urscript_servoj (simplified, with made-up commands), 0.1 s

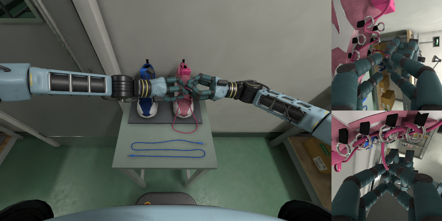R joints 57 56 -78 89 -4 51 -36, 520 -92 981, 13 99 0, -96 13 -24, 2, tips 19 -8 131, 19 10 131, -19 6 130, -19 -6 130. L joints 98 37 -119 107 -134 -5 28, 506 -60 971, 28 -89 -37, -10 -41 91, 13, tips 19 15 131, 19 -14 131, -19 -14 131, -19 14 131. Torso joints 682. Base. Head 0 55. Camera 141 -1 1372, 56 0 -83, 0 -100 0
right: servoj([0.9928, 0.9752, -1.3648, 1.5471, -0.0766, 0.8917, -0.6299])
right: rq_move(250)
right: set_thumb([0.019, -0.008, 0.131])
right: set_index([0.019, 0.010, 0.131])
right: set_middle([-0.019, 0.006, 0.130])
right: set_ring([-0.019, -0.006, 0.130])
left: servoj([1.7046, 0.6458, -2.0826, 1.8663, -2.3335, -0.0888, 0.4816])
left: rq_move(226)
left: set_thumb([0.019, 0.015, 0.131])
left: set_index([0.019, -0.014, 0.131])
left: set_middle([-0.019, -0.014, 0.131])
left: set_ring([-0.019, 0.014, 0.131])
set_torso([0.682])
set_base([0.000, 0.000, 0.0000])
set_head([0.0012, 0.9592])

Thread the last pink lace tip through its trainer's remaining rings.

right: rq_move(255)
right: set_thumb([0.019, -0.002, 0.128])
right: set_index([0.019, -0.001, 0.127])
right: set_middle([-0.019, -0.002, 0.126])
right: set_ring([-0.019, 0.002, 0.126])
left: servoj([1.7188, 0.6505, -2.0959, 1.8685, -2.3329, -0.0988, 0.4867])
left: rq_move(224)
left: set_ring([-0.019, 0.014, 0.132])
set_base([0.000, 0.000, 0.0003])
